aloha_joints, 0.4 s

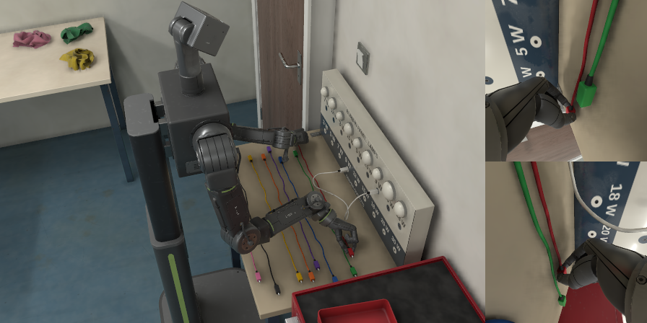R joints 2 8 -25 85 -48 -69 23, 469 -244 12, -1 -72 -69, 100 -1 0, 2, tips 12 29 104, 13 51 105, 5 37 60, -8 34 54, -18 33 48. L joints 1 21 -22 88 -37 -62 22, 474 337 12, 2 72 -70, -100 2 0, 3, tips 13 -27 104, 13 -49 105, 5 -37 61, -9 -34 54, -18 -33 49. Torso joints 846. Base. Camera -55 -1282 1440, 13 73 -67, 97 -23 -6
[0.021, 0.362, -0.386, 1.529, -0.641, -1.086, 0.389, 0.04, 0.013, -0.027, 0.104, 0.013, -0.049, 0.105, 0.005, -0.037, 0.061, -0.009, -0.034, 0.054, -0.018, -0.033, 0.049, 0.039, 0.131, -0.432, 1.491, -0.844, -1.202, 0.399, 0.03, 0.012, 0.029, 0.104, 0.013, 0.051, 0.105, 0.005, 0.037, 0.060, -0.008, 0.034, 0.054, -0.018, 0.033, 0.048, 0.846, 0.000, 0.000, 0.000]

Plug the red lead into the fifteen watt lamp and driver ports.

[0.018, 0.367, -0.385, 1.582, -0.615, -1.122, 0.343, 0.00, 0.014, -0.041, 0.100, 0.015, -0.036, 0.100, 0.005, -0.037, 0.056, -0.009, -0.034, 0.051, -0.018, -0.033, 0.046, 0.036, 0.124, -0.433, 1.536, -0.839, -1.233, 0.365, 0.00, 0.014, 0.042, 0.100, 0.015, 0.038, 0.101, 0.005, 0.037, 0.055, -0.008, 0.034, 0.050, -0.017, 0.033, 0.045, 0.846, 0.000, 0.000, 0.000]
